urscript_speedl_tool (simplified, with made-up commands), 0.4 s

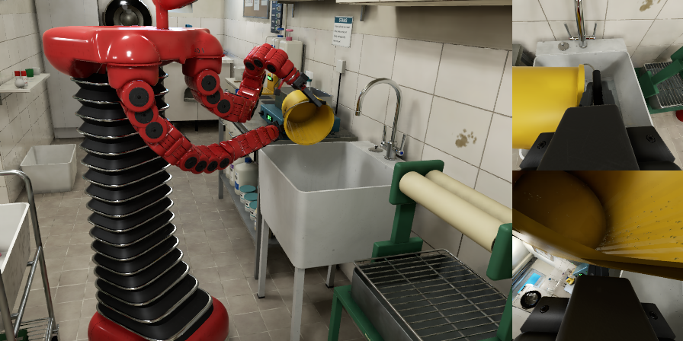R 165 470 1808, 56 -2 83, 44 86 -27, 0. L 256 325 1614, 74 67 5, 19 -13 -97, 15. Camera 1448, 1 36 93, 100 -4 0

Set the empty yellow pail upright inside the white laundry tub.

right: speedl(in_tool([0.000, 0.000, 0.000, 0.00, 0.00, 0.00]), a=5)
right: rq_move(255)
left: speedl(in_tool([0.000, 0.000, 0.000, 0.00, 0.00, 0.00]), a=5)
left: rq_move(255)
